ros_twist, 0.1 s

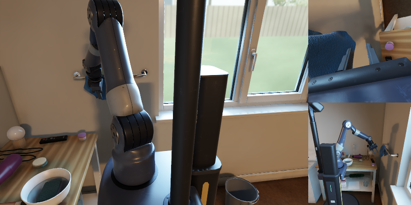R 242 -508 1043, 0 -50 -86, 0 86 -50, 35. Camera 49 490 1378, -11 -92 -37, -99 12 -1

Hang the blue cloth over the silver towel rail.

twist: {linear: {x: 0.000, y: 0.146, z: 0.021}, angular: {x: 0.00, y: 0.00, z: 0.00}}
gripper: {position: 0.050}
